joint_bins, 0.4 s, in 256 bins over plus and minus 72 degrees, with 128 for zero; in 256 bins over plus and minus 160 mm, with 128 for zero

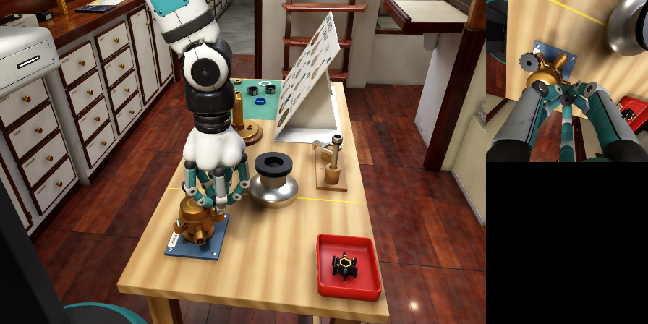R joints -13 42 115 0 23 42, 510 103 102, 0 0 -100, 87 -49 0, 22, tips 0 -18 146, 17 -5 147, 11 15 147, -12 17 146, -18 -6 146. Torso joints 864. Base. Camera 685 -391 529, -20 80 -56, 97 23 -2

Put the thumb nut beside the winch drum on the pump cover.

128 128 128 127 128 211 11 128 128 128 128 128 128 128 128 128 128 128 128 128 128 128 128 128 128 128
